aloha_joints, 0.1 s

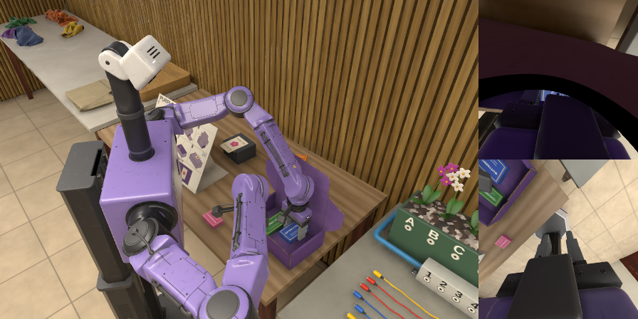R joints 115 60 76 141 -43 -104 112, 317 -160 234, 0 0 -100, 0 -100 0, 32. L joints 107 3 49 83 -45 -64 112, 496 -5 70, 0 0 -100, 50 -87 0, 57. Torso joints 759. Base. Camera 217 -773 1043, 9 77 -63, 99 -15 -3
[1.869, 0.046, 0.849, 1.442, -0.791, -1.120, 1.951, 0.60, 2.010, 1.047, 1.332, 2.468, -0.757, -1.808, 1.955, 0.34, 0.759, 0.000, 0.000, 0.000]

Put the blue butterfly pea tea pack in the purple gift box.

[1.782, 0.016, 0.816, 1.388, -0.858, -1.055, 1.940, 0.56, 2.011, 1.047, 1.332, 2.469, -0.756, -1.808, 1.955, 0.34, 0.759, 0.000, 0.000, 0.000]
